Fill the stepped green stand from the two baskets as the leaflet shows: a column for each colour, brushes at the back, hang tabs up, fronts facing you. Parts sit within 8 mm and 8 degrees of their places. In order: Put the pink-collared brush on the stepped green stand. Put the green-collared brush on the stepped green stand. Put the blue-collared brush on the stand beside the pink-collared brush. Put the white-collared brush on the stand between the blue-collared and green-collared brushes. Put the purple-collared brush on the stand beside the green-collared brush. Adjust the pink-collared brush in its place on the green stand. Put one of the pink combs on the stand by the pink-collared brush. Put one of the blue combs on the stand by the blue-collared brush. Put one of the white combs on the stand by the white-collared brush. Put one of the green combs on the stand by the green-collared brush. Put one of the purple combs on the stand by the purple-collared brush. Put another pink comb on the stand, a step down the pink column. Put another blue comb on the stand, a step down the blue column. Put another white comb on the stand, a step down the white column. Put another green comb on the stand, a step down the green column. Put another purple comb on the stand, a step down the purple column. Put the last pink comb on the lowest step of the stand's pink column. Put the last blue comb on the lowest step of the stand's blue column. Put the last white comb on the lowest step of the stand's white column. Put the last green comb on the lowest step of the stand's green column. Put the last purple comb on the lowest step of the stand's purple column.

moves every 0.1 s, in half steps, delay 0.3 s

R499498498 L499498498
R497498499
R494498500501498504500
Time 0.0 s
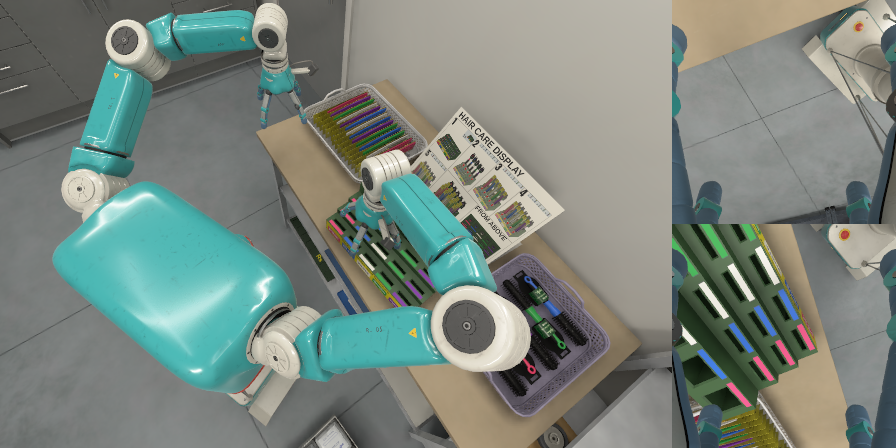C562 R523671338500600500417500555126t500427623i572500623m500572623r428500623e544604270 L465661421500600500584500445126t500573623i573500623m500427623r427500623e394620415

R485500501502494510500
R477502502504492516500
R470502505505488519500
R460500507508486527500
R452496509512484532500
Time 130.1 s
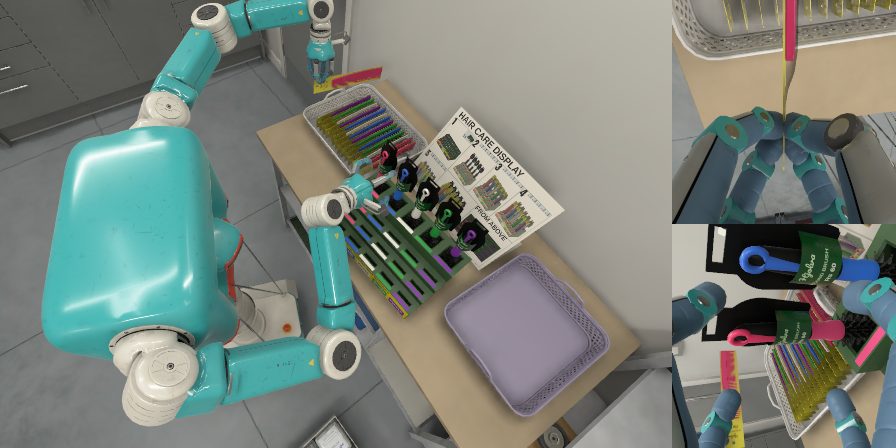C562 R529673372562542566433572516087t500450623i551500623m500550623r449500623e501684273 L490679475500599486595496469000t500506622i506500623m500494622r494500622e420639468

R502440465539538581500 L512410401480514497500e525464486
R504440464536540580500 L513418397479514495500e527466486
R504438464535542581500 L514426394481514494500
R502440465531542582500e512454532 L514436388481514494500
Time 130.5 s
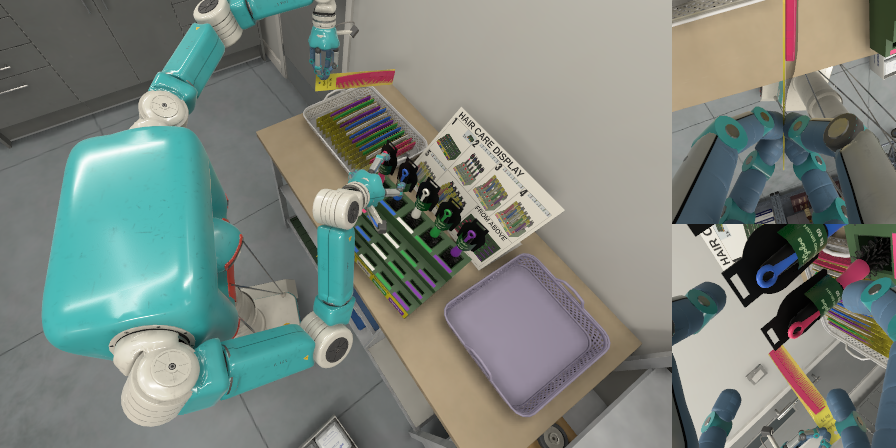C562 R529661365550553569415512551087t500450623i551500623m500550623r449500623e497687281 L492660454499596471591489461000t500506622i506500623m500494622r494500622e425633466

R501440468526544582500e537440495 L514444384478514493500i471501476r528501476
R502440465525546583500e549432471 L516456377478512493500i471501476r528501476
R503440463523548583500e548430463 L515466375480512492500i471501476r528501476
R502438465519548585500e545426455 L514476373480512492500i471501476r528501476
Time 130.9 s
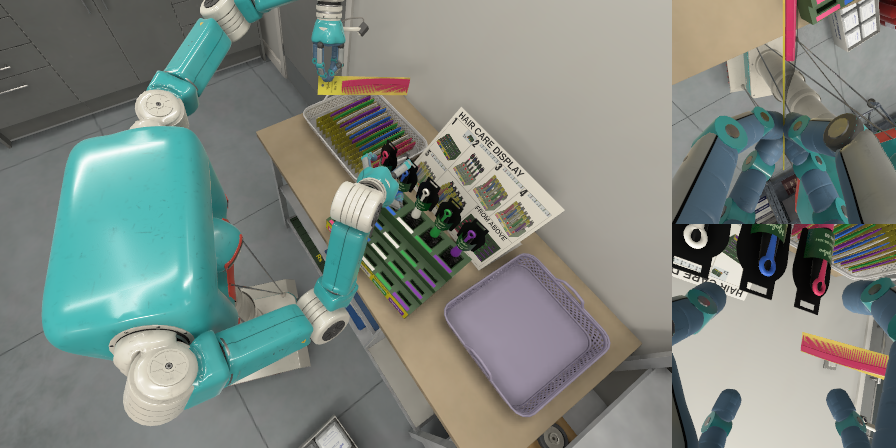C562 R530649358536561571446451569087t500450623i551500623m500550623r449500623e496680291 L495644431499591458586479453000t500506622i506500623m500494622r494500622e432627463

R501440468514548584500e539428451 L514484373480512492500i471501476r528501476
R501450474510548579500e532434449 L516492372479512491500i471501476r528501476
R501466485508544572500e523450453 L516498372481510490500i471501476r528501476
R501490504506532551500e513470472 L513498382484508491500i471501476r528501476
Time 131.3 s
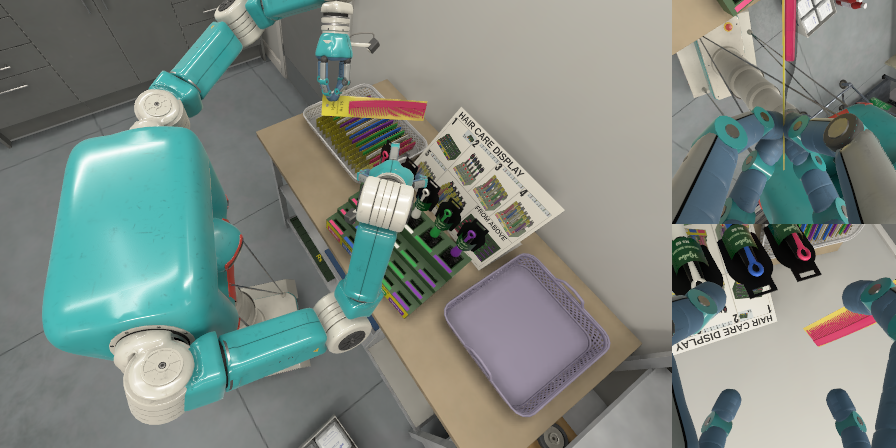C562 R530636350521567572512426566087t500450623i551500623m500550623r449500623e506665283 L499637404499584445580468449000t500506622i506500623m500494622r494500622e442627458

R501510519503518531500e505490485 L511498393485508493500i471502476r528502476
R499512515501508515500e501504491 L509498420487506494500i471502476r528502476
L506498447492504495500i471502476r528502476
L500498472i471502476r528502476
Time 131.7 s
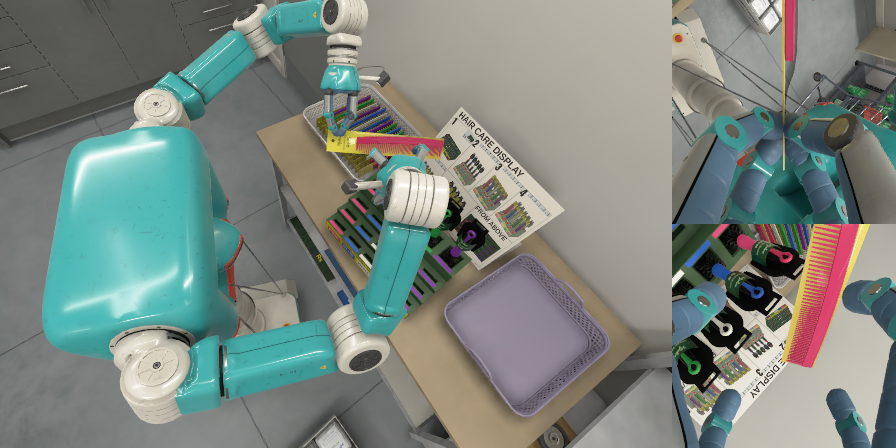C562 R531629347508569572565442549087t500450623i551500623m500550623r449500623e511654274 L503636376499576435574456448000t500506622i506500623m500494622r494500622e453630450

Li471502476r528502476
Li471502476r528502476
Li471502476r528502476
Li471502476r528502476
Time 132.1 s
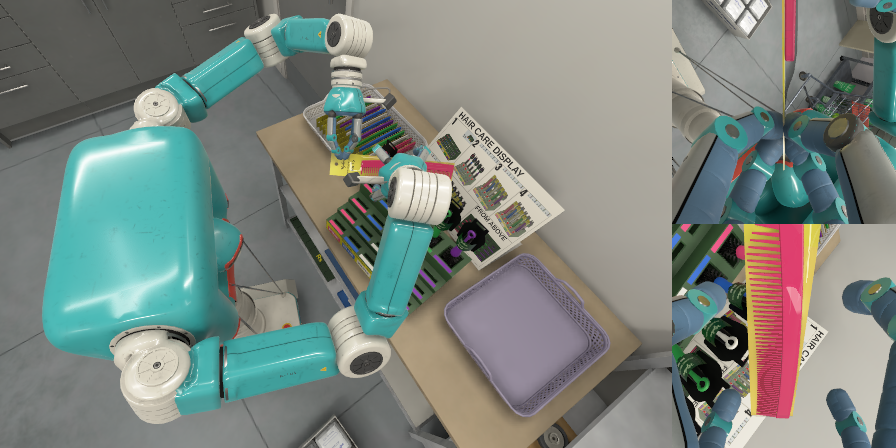C562 R531631349506569572570446546087t500450623i551500623m500550623r449500623e512654273 L505636363499571430570451449000t500506622i506500623m500494622r494500622e459631445

L497496499i471502476r528502476
Li471502476r528502476
Li471502476r528502476
Li471502476r528502476
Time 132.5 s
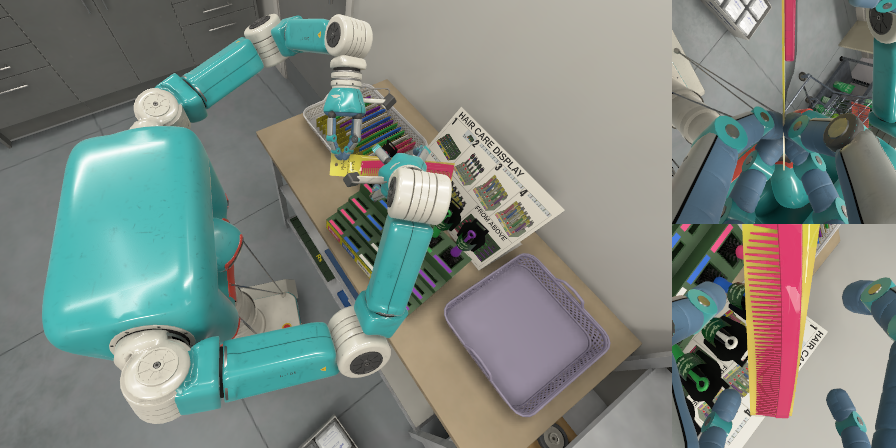C562 R531631349506569572570446546087t500450623i551500623m500550623r449500623e512654273 L505636363499571430570451449000t500506622i506500623m500494622r494500622e459631445

Li471502476r528502476
Li471502476r528502476
Li471502476r528502476
R498504505501502502500 Li471502476r528502476
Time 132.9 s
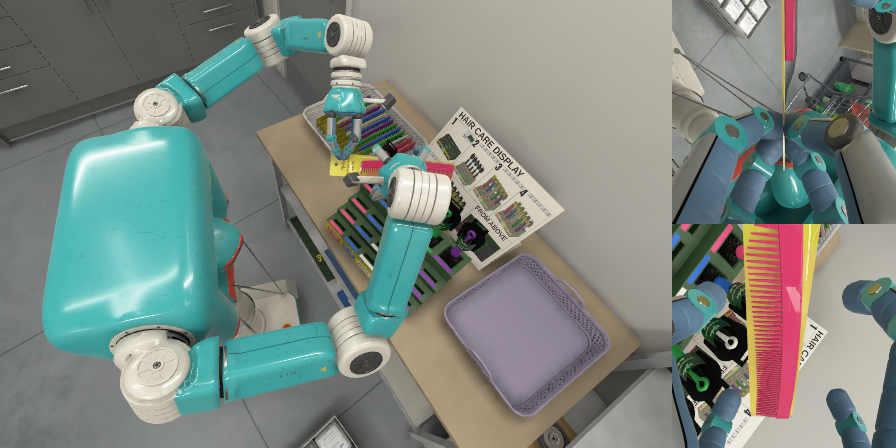C562 R531631349506569572570446546087t500450623i551500623m500550623r449500623e512654273 L505636363499571430570451449000t500506622i506500623m500494622r494500622e459631445

R499516513498504507500e502500493 Li471502476r528502476
R500524522496504508500e501502491 Li471502476r528502476
R500528523498504507500e500504500 Li471502476r528502476
R498526524500502504500e496514508 Li471502476r528502476
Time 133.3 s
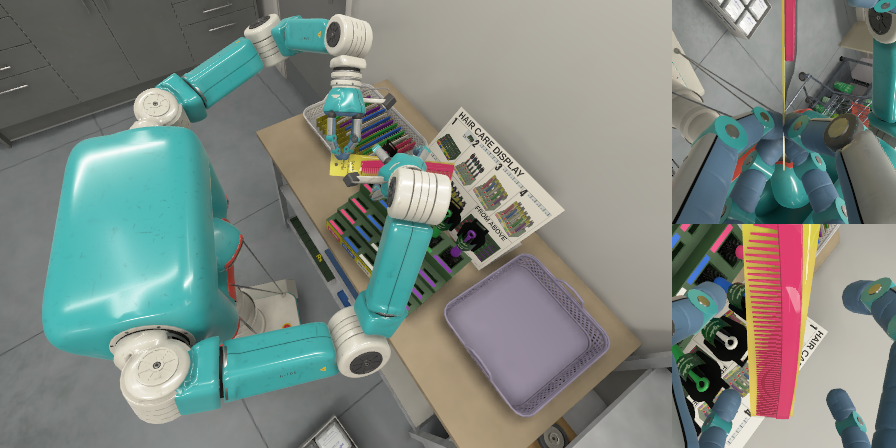C562 R531632350506569572571446546087t500450623i551500623m500550623r449500623e512654274 L505636363499571430570451449000t500506622i506500623m500494622r494500622e459631445

R497520520 Li471502476r528502476
R497512514500500500500t500506500i495500500m500495500r505500500 Li471502476r528502476
R498504507 Li471502476r528502476
R499500503 Li471502476r528502476
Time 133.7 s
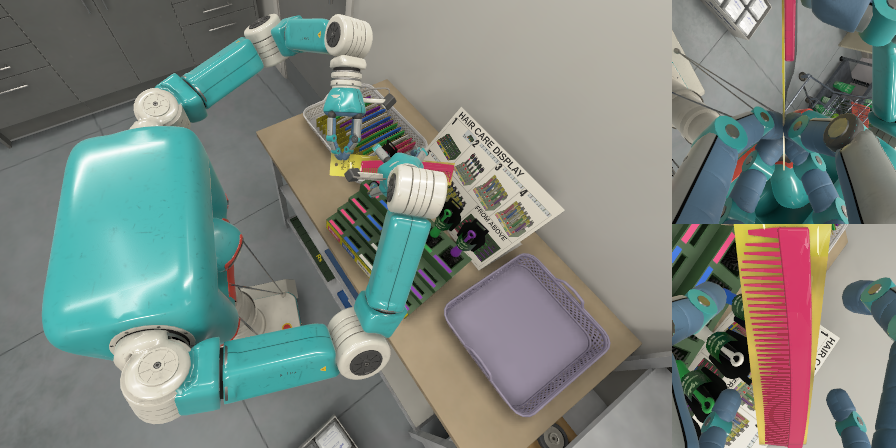C562 R531638354505571571575451545087t500450623i551500623m500550623r449500623e511655273 L505636363499571430570451449000t500506622i506500623m500494622r494500622e459631445

Rt500505500i495500500m500495500r505500500 Li471502476r528502476
Rt500505500i495500500m500495500r505500500 Li471502476r528502476
Ri495500500m500495500r505500500 Li471502476r528502476
Rt500505500i495500500m500495500r505500500 Li471502476r528502476
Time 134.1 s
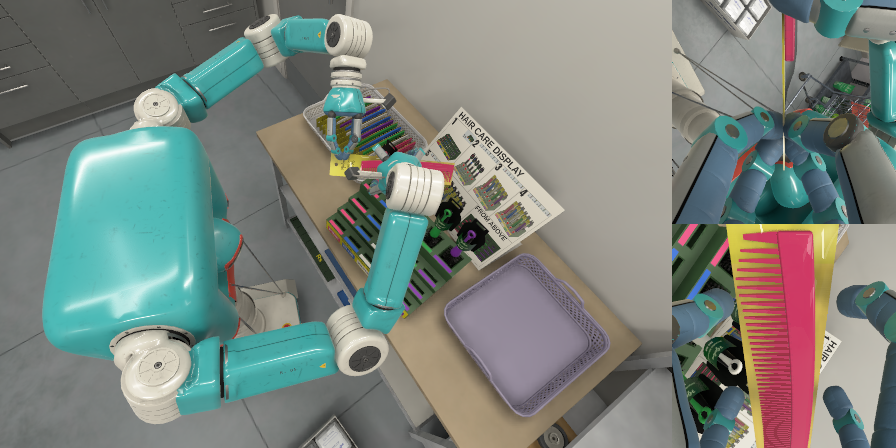C562 R531640357505571570575451545077t500455623i547500623m500546623r453500623e511656275 L505636363499571430570451449000t500506622i506500623m500494622r494500622e459631445

Rt500499500i495500500m500495500r505500500 Li471503476r528503476
Rt500499500i499500500m500500499r505500500 Lt500490494i484502490m500515491r516502490
Rt500505499i494500499m500494499r506500499 L496496501t500499500i499500500m500501500r501500500
Rt500515497i481500496m500481496r519500496 L496494501t500501500i501500500m500499500r499500500
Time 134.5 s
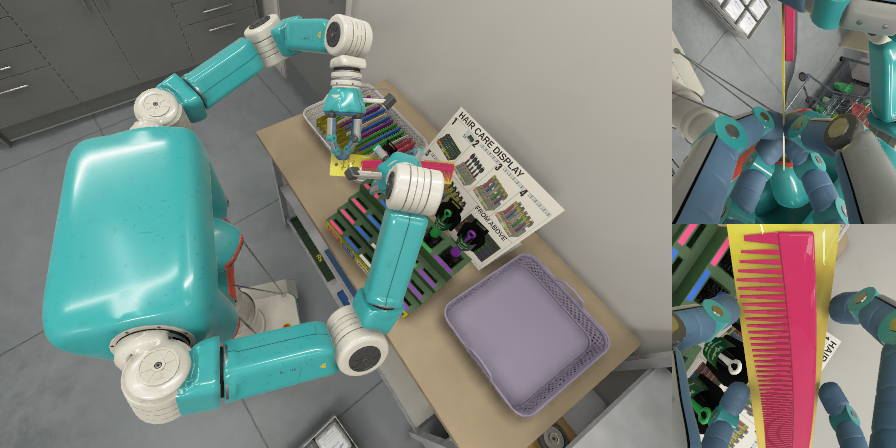C562 R531640357505571570575451545069t500459623i541500623m500542623r459500623e511656275 L505636363499571430570451449000t500506622i506500623m500494622r494500622e459631445

Rt500524494i469500490m500469490r530500490 L497494503t500502499i502500499m500498499r498500499
R497500486t500525492i466500487m500466487r533500487 L498484511t500503499i503500499m500497499r497500499
R495504463500498496500 L498470529t500505499i506500499m500495499r495500499
R492512460499484475500m500468488r532500488 L499474554503498503500t500505500i506500500m500494500r494500500
R487524481497466446500 L500500579510494505500m500496501r496500501
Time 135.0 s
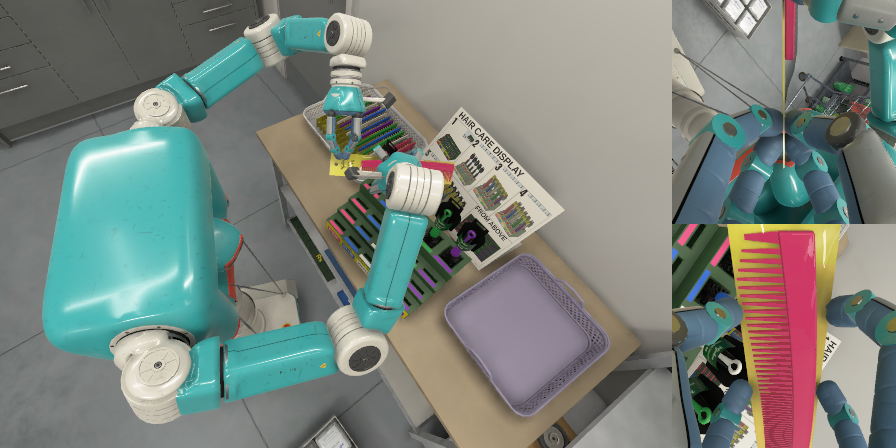C562 R531640357505571570575451545064t500462623i539500623m500539623r462500623e511656275 L504636364499571430570451449004t500509623i508500623m500491623r491500623e459631445

R484532508495454423500 L500534598515492507500t500502501i502500501
R481534524492446411500 L500564603519488510500
R482536526487444407500 L499580601521486509500
R481538524482446406500 L499584601522488509500
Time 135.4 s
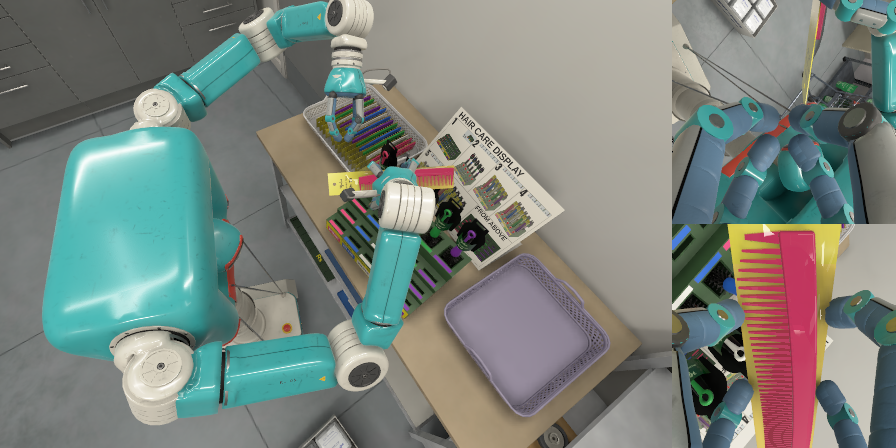C562 R530643351510570571557438553063t500462623i538500623m500539623r462500623e511661268 L505633375499574432572454449014t500514622i514500623m500486622r486500622e455629449

R480536527479448405500 L499584601522488509500
R481536529475450405500 L499584601522486509500
R482538526471454404500 L499582601522484509500
R480538527467456406500 L499582601522486507500
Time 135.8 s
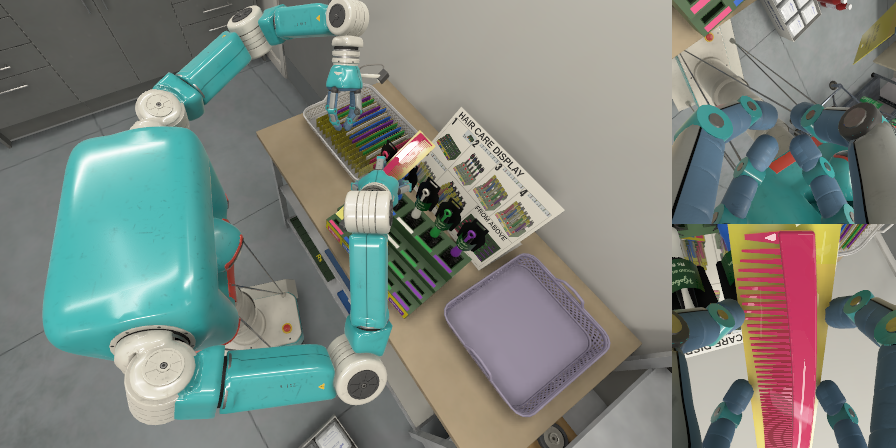C562 R527652356527564572484430569063t500462623i538500623m500539623r462500623e511664263 L505649397499583444580466450016t500515623i515500623m500486623r486500623e446633457

R480536527465458406500 L501582600524486506500
R482536526461460406500 L502584602524484506500
R482538526457464407500 L501584600523484504500
R482538526454468406500 L499584601522484502500
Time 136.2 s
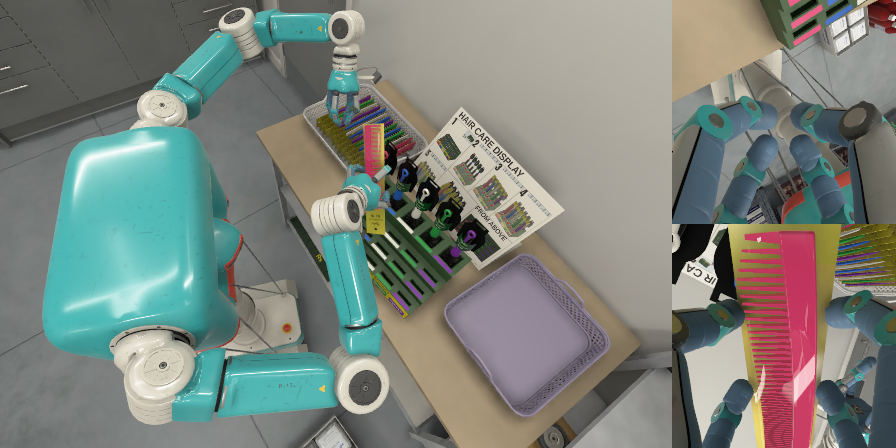C562 R524660362544554571424480562063t500462623i538500623m500539623r462500623e512662260 L505668420499590457587479454016t500515623i515500623m500486623r486500623e439638461

R481538529450472407500 L499584601522484502500
R483538528449474408500 L499584601523484504500
R485538527445478410500 L501584600522484502500
R484538525443482410500 L501582600522484500500
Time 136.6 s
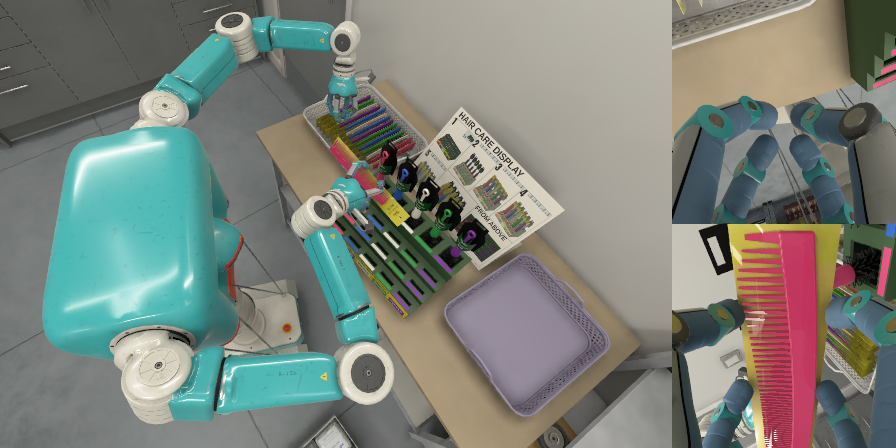C562 R521669368559541570423554533063t500462623i538500623m500539622r462500623e513656262 L506687442500596473592490462016t500515623i514500623m500486623r486500623e435642463

R487536528444486412500 L500584592522484500500
R496536529444492418500 L499584577520486501500
R511532530449496427500 L500576551515490501500
R525526533456498440500 L498562524510494498500
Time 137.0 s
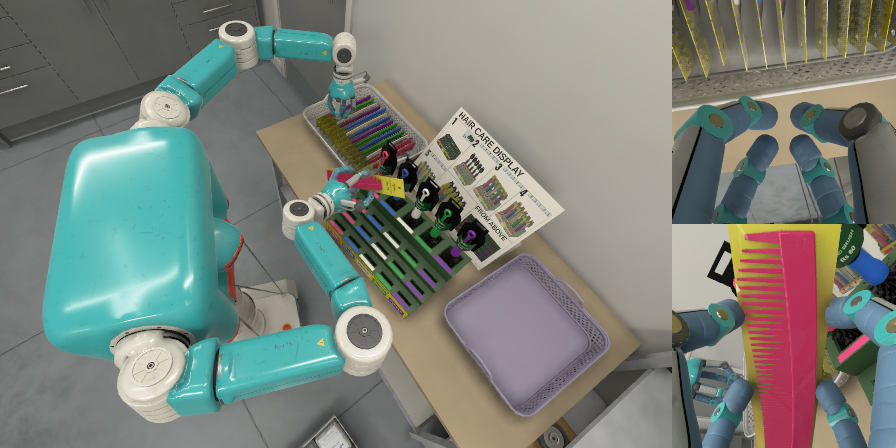C562 R518677374569525568475596490063t500462623i538500623m500539622r462500623e512647275 L507705465500599488596497473016t500515623i514500623m500486623r486500623e435648463

R530520529465500453500 L498538505506496498500
R525514522472500466500 L497514499
R516508515483500478500
R507502506492500490500
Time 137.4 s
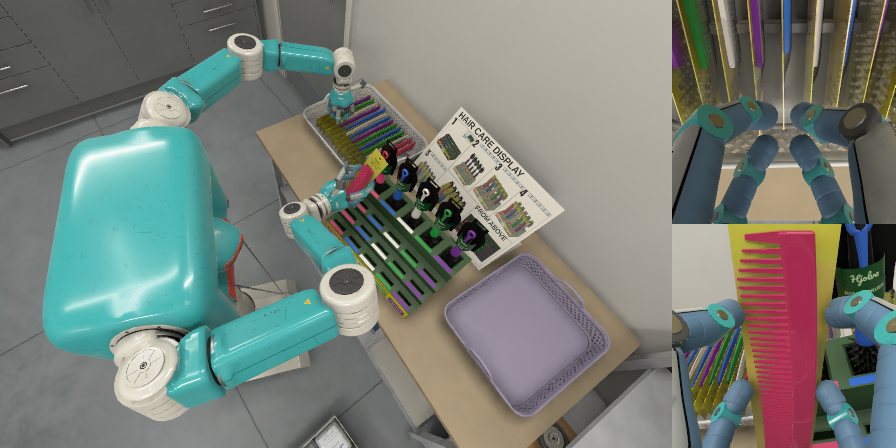C562 R521684381576510564528584454063t500462623i538500623m500539622r462500623e507642290 L507722477500600499598500480016t500515623i514500623m500486623r486500623e437655461

hold
hold
hold
R498500501503500501500 L497500499
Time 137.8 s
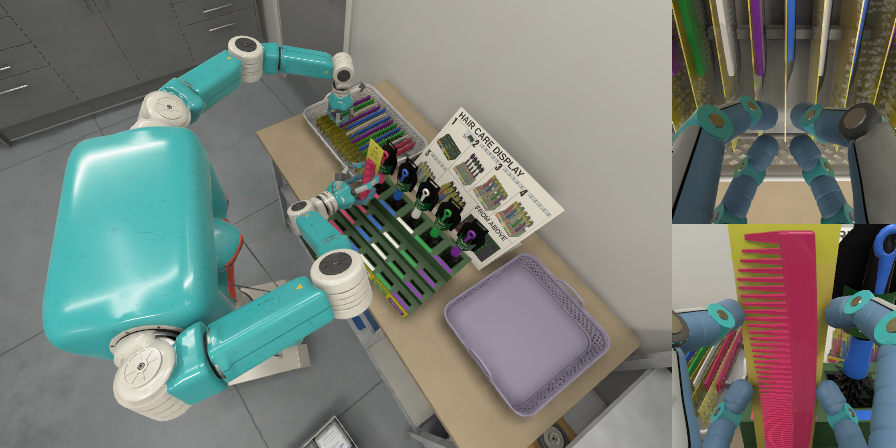C562 R525687384578505563542570443063t500462623i538500623m500539622r462500623e504641296 L507725477500600500598500481016t500515623i514500623m500486623r486500623e437656461

R499504503504498500500 L497506497
R499506503 L497508497
R500506500 L496508495
R497506499 L495508498
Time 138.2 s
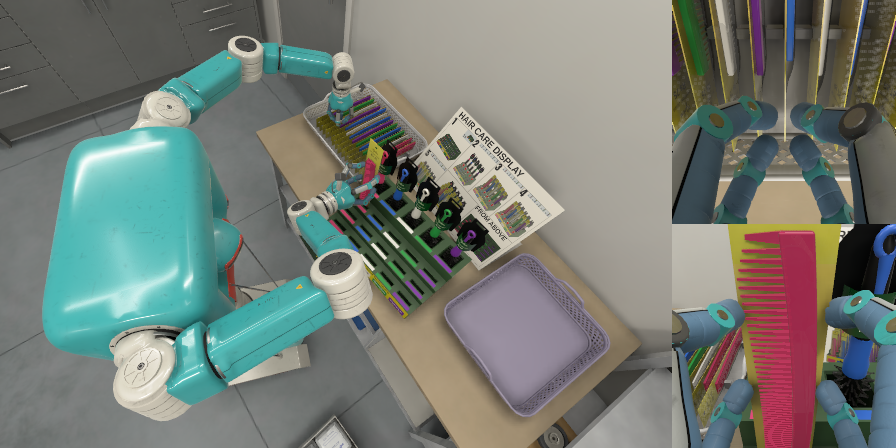C562 R525687384577505563542571443063t500462623i538500623m500539622r462500623e504641296 L507725477500600500598500481016t500515623i514500623m500486623r486500623e437656461

R497508499 L495506498
R497508499 L497506497
R497508499 L497506497
R497506499 L495508498
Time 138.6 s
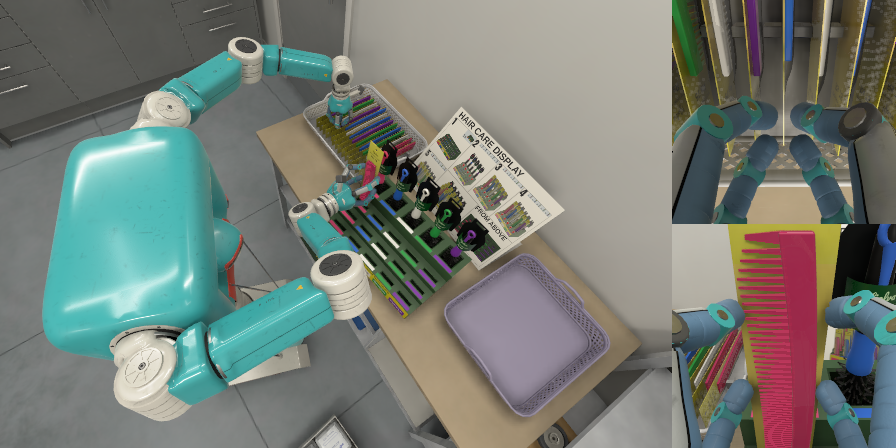C562 R525689385577504564542571444063t500462623i538500623m500539622r462500623e504643296 L506727476500600500598500481016t500515623i514500623m500486623r486500623e437657461

R498506501 L495506498
R498506501 L495506498
R497506499m501468489 L497506497
R497506499 L497508497
